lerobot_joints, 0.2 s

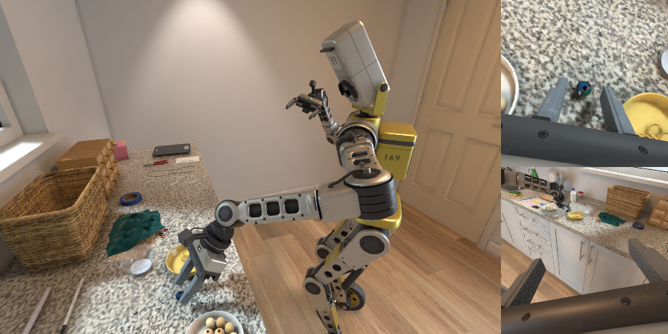R joints 38 46 2 135 -68 72 -27, 319 -108 290, 18 95 -24, 95 -10 30, 110. L joints 72 105 -88 94 -122 49 61, 336 700 29, 36 52 -77, 82 -57 0, 44. Torso joints 407. Camera 12 970 507, 43 -81 -41, -89 -46 -2
{"right_j1.pos": 37.6, "right_j2.pos": 45.9, "right_j3.pos": 1.9, "right_j4.pos": 134.7, "right_j5.pos": -67.6, "right_j6.pos": 71.9, "right_j7.pos": -27.3, "right_grip.pos": 100, "left_j1.pos": 71.8, "left_j2.pos": 105.3, "left_j3.pos": -88.4, "left_j4.pos": 93.9, "left_j5.pos": -121.8, "left_j6.pos": 48.5, "left_j7.pos": 61.3, "left_grip.pos": 40, "t1.pos": 407.0}

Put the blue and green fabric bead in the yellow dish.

{"right_j1.pos": 37.6, "right_j2.pos": 45.9, "right_j3.pos": 2.0, "right_j4.pos": 134.7, "right_j5.pos": -67.5, "right_j6.pos": 71.9, "right_j7.pos": -27.4, "right_grip.pos": 100, "left_j1.pos": 71.2, "left_j2.pos": 103.6, "left_j3.pos": -89.5, "left_j4.pos": 91.5, "left_j5.pos": -122.0, "left_j6.pos": 46.7, "left_j7.pos": 61.7, "left_grip.pos": 40, "t1.pos": 407.1}
